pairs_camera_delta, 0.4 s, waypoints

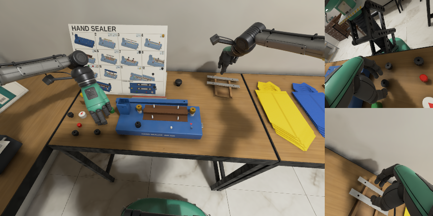R 280 -185 644, 1 62 79, 19 -77 61, 29, tips 15 25 125, 23 69 126, 7 69 125, -10 40 66, -22 39 60. L -248 37 554, 1 62 79, -49 -68 54, 33, tips 16 -22 125, 24 -71 125, 7 -70 125, -10 -40 66, -21 -39 60. Base. Head 4 43. Camera 496, -1 -62 -79

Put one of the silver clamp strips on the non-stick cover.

R: position x=+37 y=+7 z=+57 rotation rx=+0.0 ry=+0.9 rz=+0.4 grip=-1 thumb thumb_x=+0 thumb_y=+0 thumb_z=+0 index index_x=+0 index_y=+0 index_z=+0 middle middle_x=+0 middle_y=+0 middle_z=+0 ring ring_x=+0 ring_y=+0 ring_z=-1 little little_x=+1 little_y=+0 little_z=+0 | L: position x=+0 y=+0 z=+0 grip=+1 thumb thumb_x=+0 thumb_y=+0 thumb_z=+0 index index_x=+0 index_y=+0 index_z=+0 ring ring_x=+0 ring_y=+0 ring_z=+0 little little_x=+0 little_y=+0 little_z=+0 | base forward=+0 left=+0 turn_left=+0.0
